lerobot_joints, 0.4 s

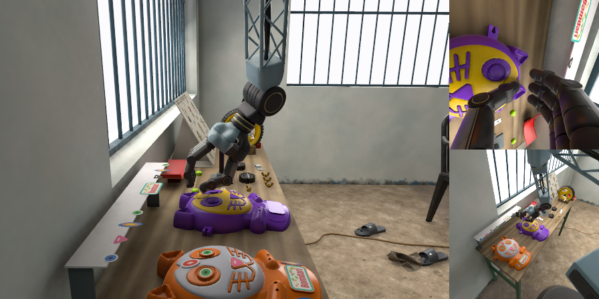R joints -19 69 -27 109 -46 -46 37, 769 37 863, 52 28 -81, 72 37 59, 16, tips 0 -21 176, 30 19 178, 0 19 178, -30 19 178. Torso joints 719. Camera 326 752 1168, 44 -86 -25, -89 -46 1
{"j1.pos": -19.3, "j2.pos": 69.2, "j3.pos": -27.2, "j4.pos": 108.8, "j5.pos": -46.1, "j6.pos": -46.5, "j7.pos": 36.9, "grip.pos": 11, "thumb_x.pos": 0.0, "thumb_y.pos": -20.7, "thumb_z.pos": 176.1, "index_x.pos": 30.3, "index_y.pos": 18.8, "index_z.pos": 178.2, "middle_x.pos": 0.0, "middle_y.pos": 18.7, "middle_z.pos": 178.2, "ring_x.pos": -30.3, "ring_y.pos": 18.8, "ring_z.pos": 178.2, "t1.pos": 719.1}

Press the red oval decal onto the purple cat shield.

{"j1.pos": -18.9, "j2.pos": 67.3, "j3.pos": -26.0, "j4.pos": 106.7, "j5.pos": -56.2, "j6.pos": -37.7, "j7.pos": 45.2, "grip.pos": 11, "thumb_x.pos": 0.0, "thumb_y.pos": -20.3, "thumb_z.pos": 176.1, "index_x.pos": 30.3, "index_y.pos": 18.8, "index_z.pos": 178.1, "middle_x.pos": 0.0, "middle_y.pos": 18.7, "middle_z.pos": 178.1, "ring_x.pos": -30.3, "ring_y.pos": 18.8, "ring_z.pos": 178.1, "t1.pos": 719.1}
